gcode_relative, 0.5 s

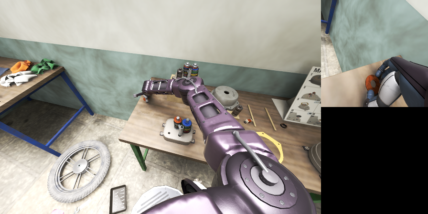R 667 -221 -2, 0 0 -100, 97 -23 0, 21, tips 14 15 91, 14 61 91, 6 36 61, -8 34 54, -18 33 49. Base. Head -29 49. Camera 120 -40 561, 58 -31 -75, -48 -88 0

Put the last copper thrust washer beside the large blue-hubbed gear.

G91 G1 X0.0 Y0.0 Z0.0 A0.0 B0.0 C0.0 S5.5
M100 (index) -0.1 -1.1 -0.1
M100 (middle) 0.0 0.1 -3.1
M100 (ring) 0.1 0.0 -2.8
M100 (little) 0.4 0.8 -3.3
